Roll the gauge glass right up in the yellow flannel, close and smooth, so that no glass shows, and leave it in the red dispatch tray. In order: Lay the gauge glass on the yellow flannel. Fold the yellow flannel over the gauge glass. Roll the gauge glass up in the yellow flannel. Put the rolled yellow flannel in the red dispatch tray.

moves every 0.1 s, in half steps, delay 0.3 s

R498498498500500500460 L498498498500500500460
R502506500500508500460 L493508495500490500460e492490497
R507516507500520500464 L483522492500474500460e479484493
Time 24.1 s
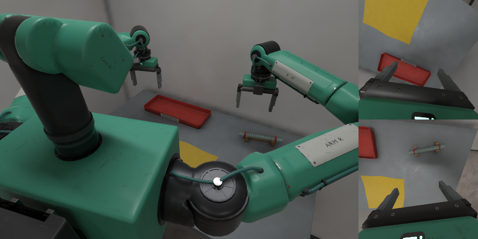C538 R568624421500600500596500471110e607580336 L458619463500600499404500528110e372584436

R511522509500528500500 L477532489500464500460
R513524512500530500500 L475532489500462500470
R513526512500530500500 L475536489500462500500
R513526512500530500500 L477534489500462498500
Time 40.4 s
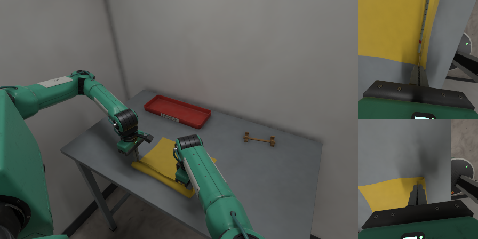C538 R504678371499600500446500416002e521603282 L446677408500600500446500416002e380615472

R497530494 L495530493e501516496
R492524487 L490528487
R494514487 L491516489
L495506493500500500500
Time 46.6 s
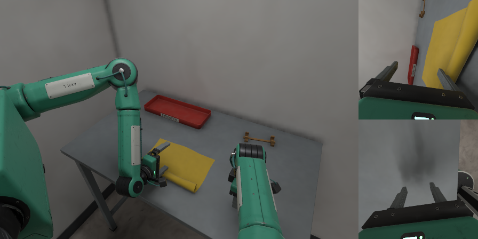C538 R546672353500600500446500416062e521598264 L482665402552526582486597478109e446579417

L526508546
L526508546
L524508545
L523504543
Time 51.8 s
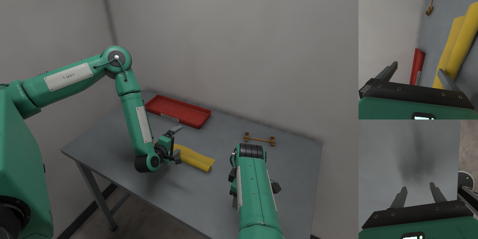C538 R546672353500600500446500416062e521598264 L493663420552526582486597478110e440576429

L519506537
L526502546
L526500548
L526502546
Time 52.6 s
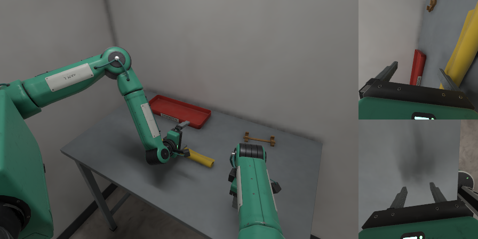C538 R546673353500600500446500416062e521598264 L503665434552526582486597478109e438576433

L527506544e482532532
L524506545
L523502541
L513488524
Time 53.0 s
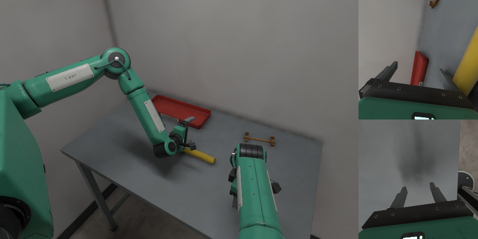C538 R546672353500600500446500416062e521598264 L509667444551526582486596478109e435580437

L501476506500500500500
L493476495489500507500
L488484486476500515500e474480529
L488486486472500517500e465488540
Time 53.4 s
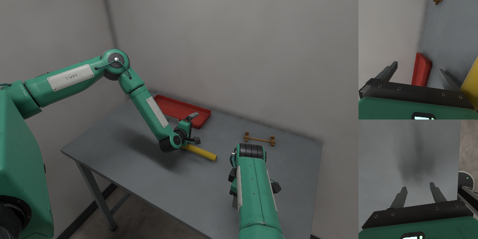C538 R546673353500600500446500416062e521598264 L512666450551526582485596478110e434581439

L486490484471500518500e467492536
L488492484471500518500e472484527
R498498500 L488494482469500518500e477482519
L486498482469500518500
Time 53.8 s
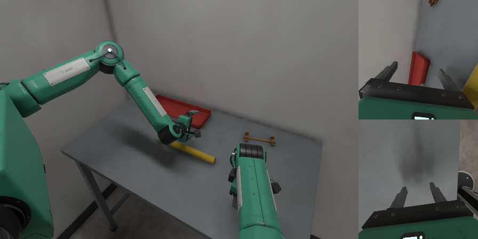C538 R546672353500600500446500416062e521598264 L510663447547548575474588460110e427575446

L484502482471500518500
L486506482471500518500
L486510482471500518500
L486512482469500518500
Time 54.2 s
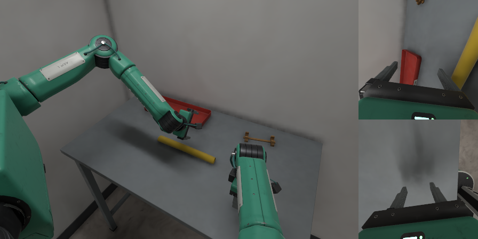C538 R546672353500600500446500416062e521598264 L508663443538569561463572442110e422571451

L484514482469500518500
L484512480471500518500
L484512480471500518500
L484512480469500518500
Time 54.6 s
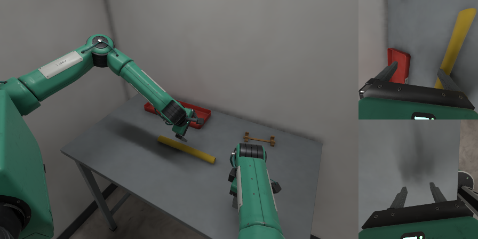C538 R546672353500600500446500416062e521598264 L505665439527586544454552428110e418573454

L484512480470500516500
L484510480472500517500
L484510480471500518500e504524501
L486508480471500518500
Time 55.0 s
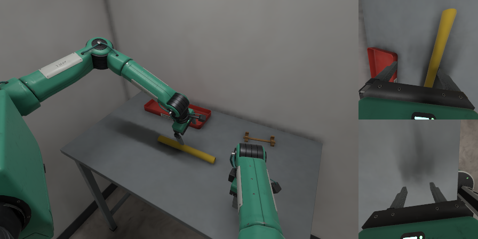C538 R546672353500600500446500416062e521598264 L503668434515596524448528419110e416577456

L486508480474500517500
L490504487483500510500
hold
L496498499
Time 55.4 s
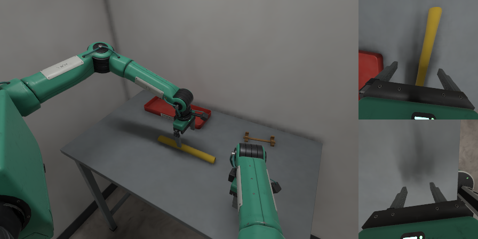C538 R546672353500600500446500416062e521598264 L500670430502600503446503416110e416582457

hold
L496502499500500500460
L495524495500498500460
L491546489500496500460
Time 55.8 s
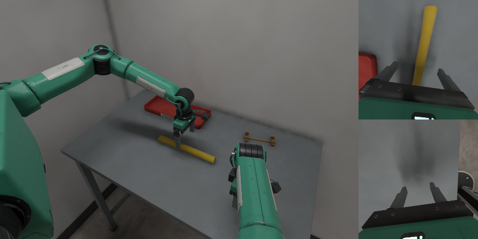C538 R546672353500600500446500416062e521598264 L499671429500600500446500416110e416583457

L491552489
L495546493
L496538498
L496530499
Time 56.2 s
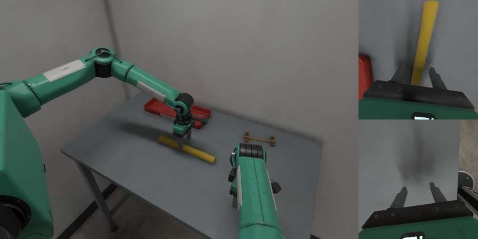C538 R546672353500600500446500416062e521598264 L498679427500600500447500415062e417587457

L498514500
hold
hold
L496498499500500500462
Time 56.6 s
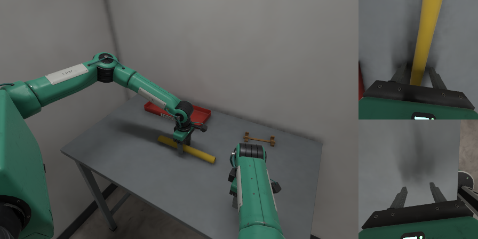C538 R546672353500600500446500416062e521598264 L498685427500600500448500415062e418591456

hold
hold
hold
L498494500
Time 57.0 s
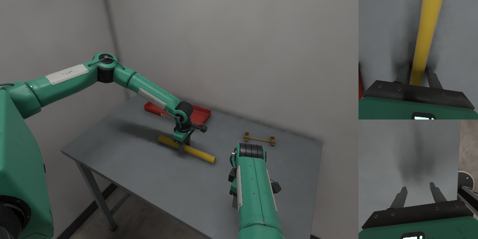C538 R546672353500600500446500416062e521598264 L498685427500600500448500415029e418591456

L498470500
L498444504
L496434516
L492436529
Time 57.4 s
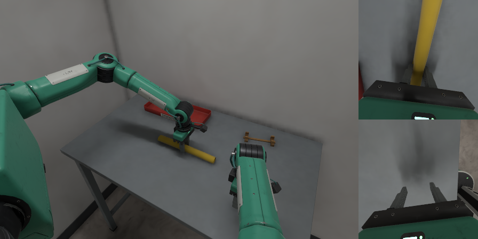C538 R546672353500600500446500416062e521598264 L498683427500600500448500415029e418590456

L490448549
L488460565e478482515
L488474579
L487484585
